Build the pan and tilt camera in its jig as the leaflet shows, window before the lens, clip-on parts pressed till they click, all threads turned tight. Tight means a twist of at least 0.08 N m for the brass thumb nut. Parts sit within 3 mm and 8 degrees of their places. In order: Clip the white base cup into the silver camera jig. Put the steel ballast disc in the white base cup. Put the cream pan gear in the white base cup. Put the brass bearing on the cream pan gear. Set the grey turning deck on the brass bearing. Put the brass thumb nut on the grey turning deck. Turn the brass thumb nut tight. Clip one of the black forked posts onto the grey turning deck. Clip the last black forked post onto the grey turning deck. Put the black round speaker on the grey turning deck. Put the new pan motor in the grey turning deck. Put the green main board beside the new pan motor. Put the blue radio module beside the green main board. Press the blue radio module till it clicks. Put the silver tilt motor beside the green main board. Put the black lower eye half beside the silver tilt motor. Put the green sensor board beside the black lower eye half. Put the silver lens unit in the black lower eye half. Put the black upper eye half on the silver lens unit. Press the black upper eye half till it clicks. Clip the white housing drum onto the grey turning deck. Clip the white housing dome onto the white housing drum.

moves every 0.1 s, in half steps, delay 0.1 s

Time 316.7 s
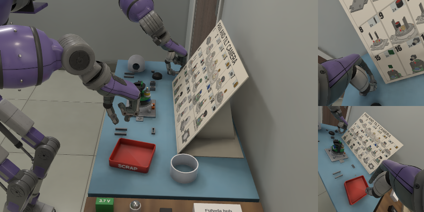C533 R483620417500600500591500542005t515532624i516561625m507544574r490540566e395564374 L522647539500600500405500470012t515473624i515436625m507456564r490458557e452573587

L456494498502466500500e504494494
L454500494502464500500e508494488
L458500484500462500500e514496478
L464500476500464502500
L468502468500464502500
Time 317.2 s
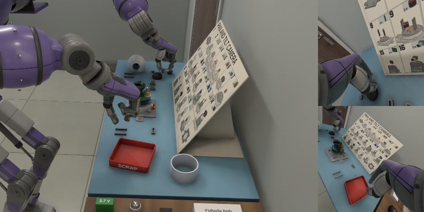C533 R483620417500600500591500542005t515532624i516561625m507544574r490540566e395564374 L512646537501600500417501444012t515473624i515436625m507455563r490458556e453572585

L470502464500464502500
L470500462500464500500
L472498460500464500500
L472500460500464502500
L472502462500464502500e520506448
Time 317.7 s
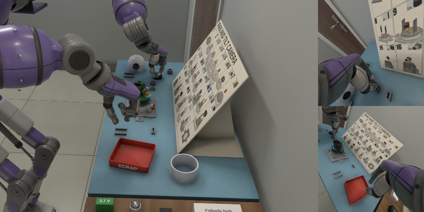C533 R483620417500600500591500542005t515532624i516561625m507544574r490540566e395564374 L504646527500600500442500419012t515473624i515436625m507455563r490458556e460575572

L472502460500464500500
L472500460502464500500
L470500460500464502500e514508446
L470502462500464502500e512498446
L474504466500468500500e510490450
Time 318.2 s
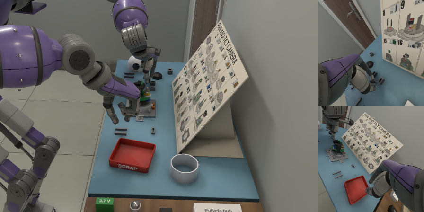C533 R483620417500600500591500542005t515532624i516561625m507544574r490540566e395564374 L496646517500600500471500404012t515473624i515436625m507455563r490458556e464576559

L478510470500472500500e508490454
L486518480500480500500e504494468
L492524488500488500500
L498524496
L500520500
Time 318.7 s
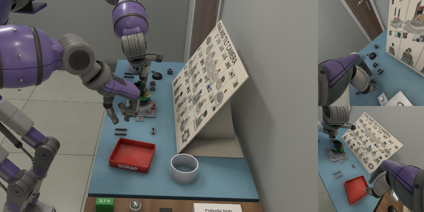C533 R483620417500600500591500542005t515532624i516561625m507544574r490540566e395564374 L493650512500600500486500401012t515473624i515436625m507455563r490458556e465575551

L500512500
hold
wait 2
L500502500
L500506500
L500510500
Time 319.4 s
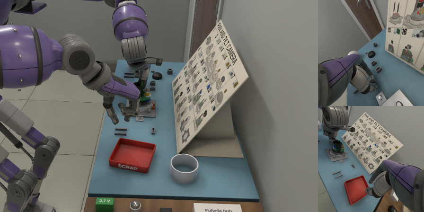C533 R483620417500600500591500542005t515532624i516561625m507544574r490540566e395564374 L493653512500600500486500401012t515473624i515436625m507455563r490458556e465577550

L500512500
L500510500
Lt502492498r499499500
L500500500
hold
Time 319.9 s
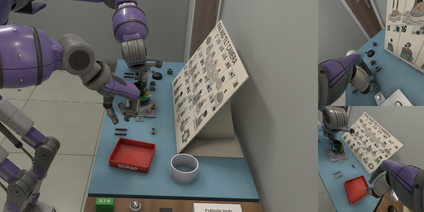C533 R483620417500600500591500542005t515532624i516561625m507544574r490540566e395564374 L493654512500600500486500401012t515473624i515436625m507455563r490457556e465578550

hold
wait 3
Lt500494499i501506499
Lt500498500i500502500
Lt500501500i500499500
L500500500t500501500
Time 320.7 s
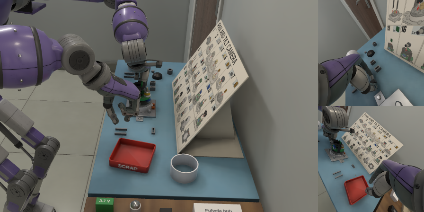C533 R483620417500600500591500542005t515532624i516561625m507544574r490540566e395564374 L493654512500600500486500401013t516474624i515436625m507455563r489457556e465578550

Lt500501500i500498500
Lt500501500i500498500
hold
hold
Li500498500m500501504r500502504
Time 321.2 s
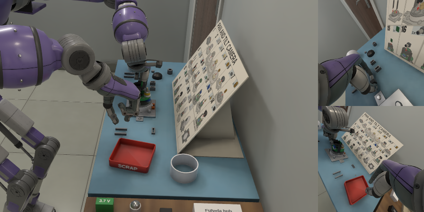C533 R483620417500600500591500542005t515532624i516561625m507544574r490540566e395564374 L493654512500600500486500401016t516475624i515433625m507455563r489457556e465578550

Lt499500500m500502507r500501505
L500498500m500501507r500501505
L500492500t499501500i500499500m500500503r501501505
L500486500m500500502r501501504
L500480500500508500500m500500502r500501503
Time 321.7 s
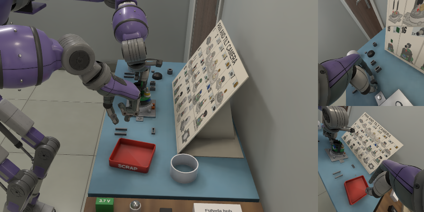C533 R483620417500600500591500542005t515532624i516561625m507544574r490540566e395564374 L493653512500600500486500401017t515476624i515430625m507457570r490459564e465577551

L500476500500516500500
L500478500500526500500m500500502
L500486498500532500500m500500502r500500501
L500494498500538500500
L500496498500540500500m499499502
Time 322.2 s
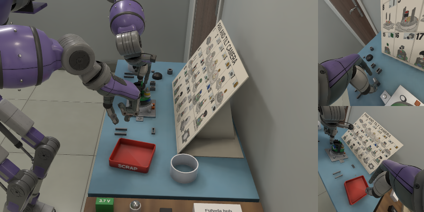C533 R483620417500600500591500542005t515532624i516561625m507544574r490540566e395564374 L493649512500600500466500406017t515476624i515430625m507457573r490460566e465574553

L500496500500538500500
L500498498500538500500e496480520
L500498498500538500500
L500498498500538500500
L500498498500538500500
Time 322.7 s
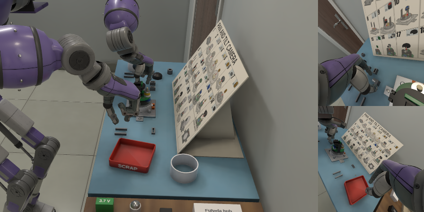C533 R483620417500600500591500542005t515532624i516561625m507544574r490540566e395564374 L493648511500600500436500423018t515476624i515430625m506457574r490460566e464570558

L500500500500538500500
L498500498500538500500
L500500498500538500500e492488528
L500500498500538500500
L500500498500538500500
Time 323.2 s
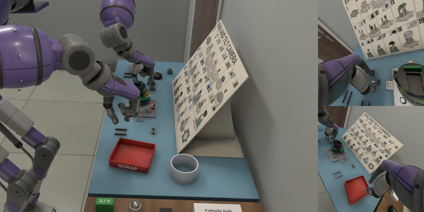C533 R483620417500600500591500542005t515532624i516561625m507544574r490540566e395564374 L493648511500600500414500449018t515476624i515430625m506457574r490460566e462568565

L498500500500540500500
L500500498498538500500e488490532
L500500500498538500500
L500500498500538500500
L500500498500538500500
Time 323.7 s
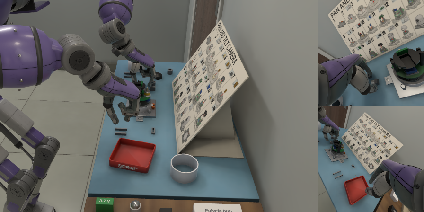C533 R483620417500600500591500542005t515532624i516561625m507544574r490540566e395564374 L493648510500600500402500482018t515476624i515430625m506457574r490460566e460566572

L500500498500538500500e488488528
L500500500500534500500
L500500500500528500500
L500498500500520500500
Re500498500 L500500500498512500500e492510516
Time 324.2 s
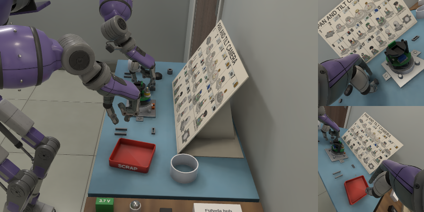C533 R483620417500600500591500542005t515532624i516561625m507544574r490540566e395564374 L492648510500600501401500511018t515476624i515430625m506457574r490460566e456564578

L500500500498508500500
L500500500500506500500e496514510
Le498510506
hold
L502498498
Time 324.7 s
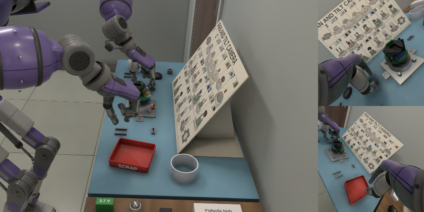C533 R483620417500600500591500542005t515532624i516561625m507544574r490540566e395564374 L492648510500600501401500517018t515476624i515430625m506457574r490460566e455567581

hold
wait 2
L500512500500496500500t500498500i500502500
L502522500498494500500t500494499i500506499m500500498r500500498
L502524500498494502500t500499500i500502500m501500500r501500500
L502518500500494500500t500502500i500499500
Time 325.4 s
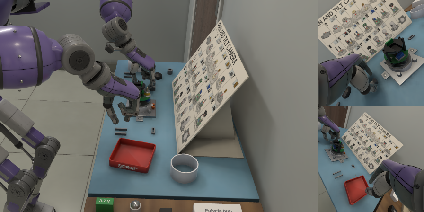C533 R483620417500600500591500542005t515532624i516561625m507544574r490540566e395564374 L493651510500600500401500514013t515473624i515433625m506457573r490460565e456569580

L500514498500496500500m500500501r500500501
L500510500500496500500
hold
L502502500
hold
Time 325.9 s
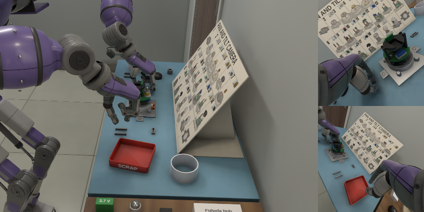C533 R483620417500600500591500542005t515532624i516561625m507544574r490540566e395564374 L493653510500600500401500511017t515476624i515431625m506457574r490460566e457571579

L500500500
Lt500498500i500501500
Lt500496500i500504500
hold
Lt500496500i500504500
Li500504500
Lt500497500i500504500
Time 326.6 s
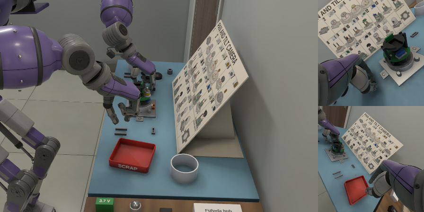C533 R483620417500600500591500542005t515532624i516561625m507544574r490540566e395564374 L493653510500600500401500511011t515472624i516435625m506457574r490460566e457571579

Lt500497500i500504500
Lt500497500i500504500
Lt500497500i500504500
Lt499500500i500501500
Lt500496499i501505498m500500499r500500499
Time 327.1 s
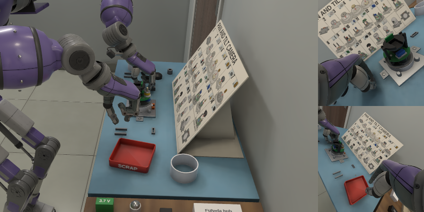C533 R483620417500600500591500542005t515532624i516561625m507544574r490540566e395564374 L493653510500600500401500511005t515468624i516440626m506457574r490460566e457571579

Lt500492498i501508497m500500497r500500497
Lt501492498
Lt501491498m500500497r500500497
Lm500500497r500500497
Lm500500497
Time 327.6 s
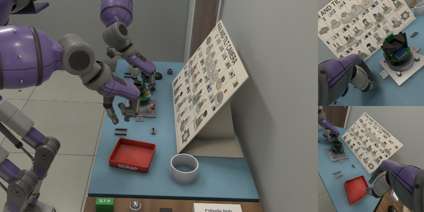C533 R483620417500600500591500542005t515532624i516561625m507544574r490540566e395564374 L493653510500600500401500511004t515468624i516441625m506456570r490460562e457571579

Li501507498m500500497r500500497
L500498500
L500488500m500500497r500499497
L500472500
L500450496500494500500m500500497r500499498
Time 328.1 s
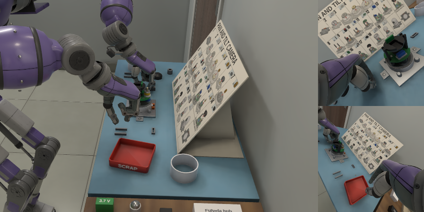C533 R483620417500600500591500542005t515532624i516561625m507544574r490540566e395564374 L493651510500600500401500511004t515467624i516441625m506456566r490459558e456569580

L498436492500486500500e500462494
Re500498500 L498430486500476500500e506458480
L498432482500468500500m500499498r500499499e510458466
L498436480500464500500
L498438480500462500500
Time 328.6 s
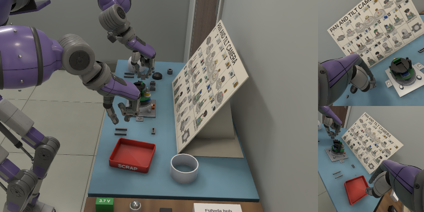C533 R483620417499600500591500542005t515532624i516561625m507544574r490540566e395564374 L493636507500600499400500492004t515467624i516441625m507455563r490458556e457562577

L498448480500462500500
L496462480502462502500
L498476480502464502500
L498486478500464500500e512488448
Re498494500 L498494480500464500500
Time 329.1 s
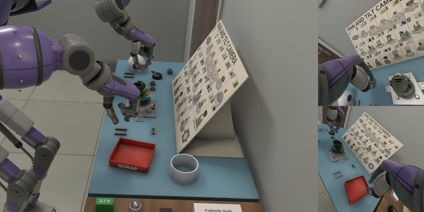C533 R483620416500600500591500542005t515532624i516561625m507544574r490540566e395564374 L492625502500600499408499460004t515467624i516441625m507455562r490457556e460556565

L498494480500462500500
L498496480500462500500
L498498480502462500500
L498498480502464500500
L496500478500464500500e502494448
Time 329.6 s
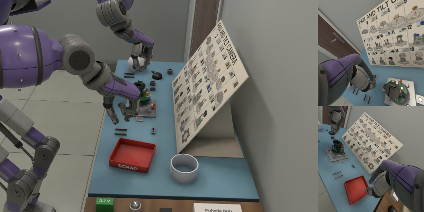C533 R483620417500600500591500542005t515532624i516561625m507544574r490540566e395564374 L491624497500600500427500432004t515467624i516441625m507455562r490457556e463556552

L496500478500462500500e500490444
L498498480500462500500e500496448
L498498482500464500500e500502456
L498502482500464500500e500508458
L498500480500462500500e496500456
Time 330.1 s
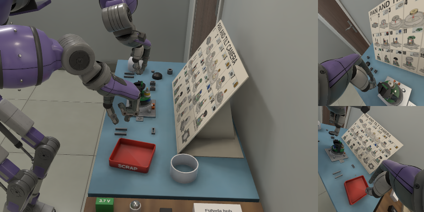C533 R483620417500600500591500542005t515532624i516561625m507544574r490540566e395564374 L491624491500600500453500411004t515467624i516441625m507455562r490457556e463555540

L498502480500464500500e494496454
L498502480500464500500e494500456
L498502480500464500500e492498456
L498506482500468500500e492500462
L498508486500476500500e494502468
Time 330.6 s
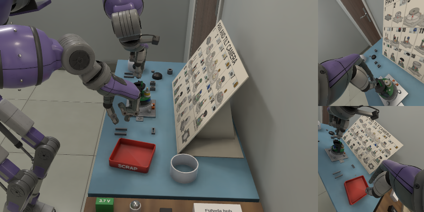C533 R483620417500600500591500542005t515532624i516561625m507544574r490540566e395564374 L490624486500600500485500401004t515467624i516441625m507455562r490457556e462555528

L498512492500484500500e498508480
L500518496500490500500
L500518498
L500516500
hold
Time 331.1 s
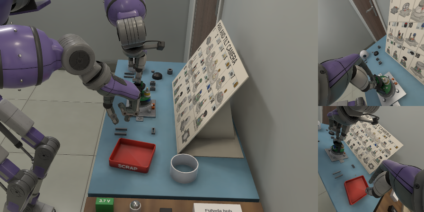C533 R483620417500600500591500542005t515532624i516561625m507544574r490540566e395564374 L490628484500600500496500400004t515467624i516441625m507455562r490457556e461558523

L500502500
hold
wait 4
L500502500500498502500
L500504502498498506500
L502504502498500510500t502492498
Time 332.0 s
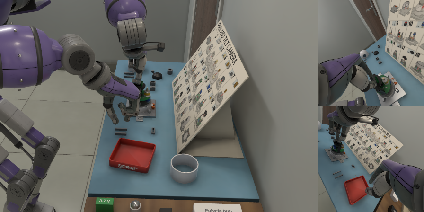C533 R483620417500600500591500542005t515532624i516561625m507544574r490540566e395564374 L490629485498600499497499400004t515467624i516441625m507455562r490457556e462558523

L502504502496500510500
L500506500498500508500
L500508500
L500508500
L502508500
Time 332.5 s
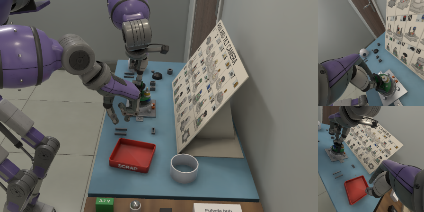C533 R483620417500600500591500542005t515532624i516561625m507544574r490540566e395564374 L490630485493600498497498400004t516467624i516441625m507455562r490457556e462560524

L500508500
hold
L500500500
hold
hold
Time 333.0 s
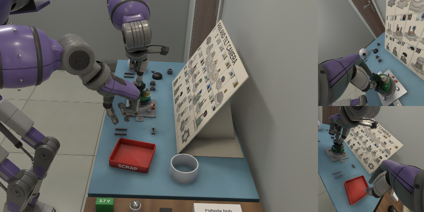C533 R483620417500600500591500542005t515532624i516561625m507544574r490540566e395564374 L490631485493600498497498400004t516467624i516441625m507455562r490457556e462561523

hold
hold
hold
L500496500
L500494500
L500494500
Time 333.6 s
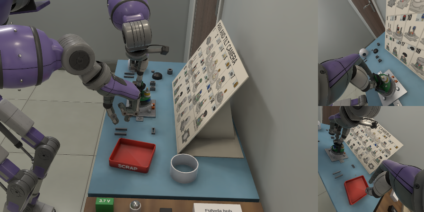C533 R483620417500600500591500542005t515532624i516561625m507544574r490540566e395564374 L490630485493600498497498400004t516467624i516441625m507455562r490457556e462560524

hold
hold
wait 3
Lt500492497
hold
hold
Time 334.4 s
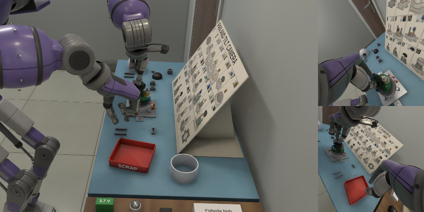C533 R483620417500600500591500542005t515532624i516561625m507544574r490540566e395564374 L490630485493600498497498400004t516467624i516441625m507455562r490457556e462560524

L500500500498502500500
L500500500494504502500
L500500502494506502500
L500504502496504502500
L500506500
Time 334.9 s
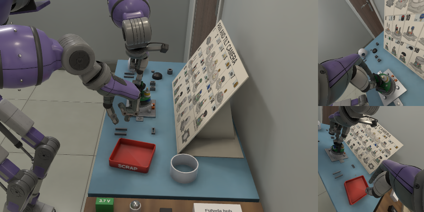C533 R483620417500600500591500542005t515532624i516561625m507544574r490540566e395564374 L490630485492600495494495400004t515467624i516441625m507455562r490457556e462560525

L500508500
hold
L500500500
hold
hold
hold
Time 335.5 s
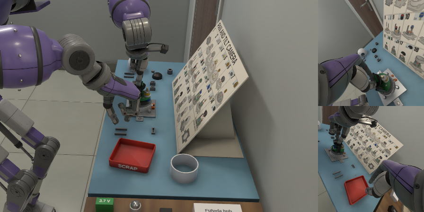C533 R483620417500600500591500542005t515532624i516561625m507544574r490540566e395564374 L490631485491599495494494400004t515467624i516441625m507455562r490457556e463560526

hold
hold
L500496500
L500494500
L500494500
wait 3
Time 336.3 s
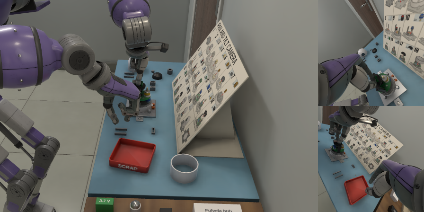C533 R483620417500600500591500542005t515532624i516561625m507544574r490540566e395564374 L490630485491599495494494400004t515467624i516441625m507455562r490457556e463560526

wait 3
L500500500502500500500
L500500498506498500500
L500500498508498500500
L500500498508498500500
L500502498
L500506498
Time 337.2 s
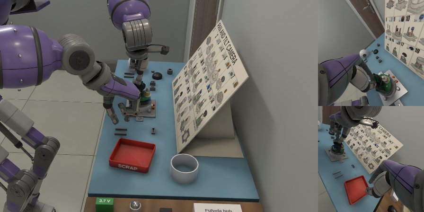C533 R483620417500600500591500542005t515532624i516561625m507544574r490540566e395564374 L490630485491600500495499400004t515467624i516441625m507455562r490457556e462561523

L500508500
L500508502
hold
hold
hold
L502498500
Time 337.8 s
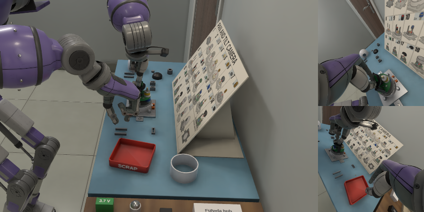C533 R483620417500600500591500542005t515532624i516561625m507544574r490540566e395564374 L490631485491600500495500400004t515467624i516441625m507455562r490457556e462561522

L500496500
L500496500
hold
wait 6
L500502500
hold
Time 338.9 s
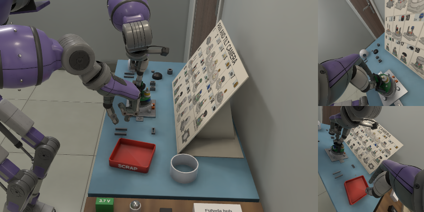C533 R483620417500600500591500542005t515532624i516561625m507544574r490540566e395564374 L490630485491600500495500400004t515467624i516441625m507455562r490457556e462561523

L500504500
hold
hold
hold
Lt500496499i501504499
L500498500t500501500i500501500
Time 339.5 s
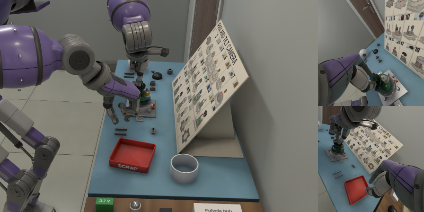C533 R483620417500600500591500542005t515532624i516561625m507544574r490540566e395564374 L490631485491600500495500400004t515467624i516441625m507455562r490457556e462562523

Li500499500
Lt500501500i499498500
Lt500502500
Li500498500
Lt500501500i500498500m500500501r500500501
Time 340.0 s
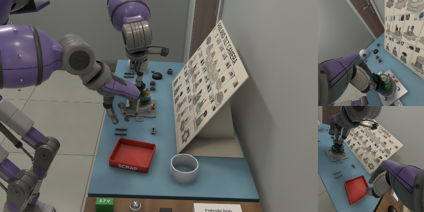C533 R483620417500600500591500542005t515532624i516561625m507544574r490540566e395564374 L490631485491600500495500400009t515470624i515438625m507455562r490457556e462561523

Li500498500m500501505r500501505
Li500498500m500501504r500503506
Lt500501501m500501507r500502507
L500498500r500501505
L500492500m500499504
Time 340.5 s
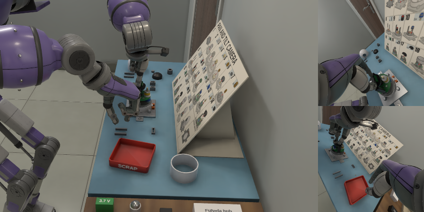C533 R483620417500600500591500542005t515532624i516561625m507544574r490540566e395564374 L490631485491600500495500400010t515471625i515435626m507457570r490460564e462561523

L500482500m500500502r500500502
L500474498m500500502
L500476498m499500502
L500488500502500502500m499500502
hold
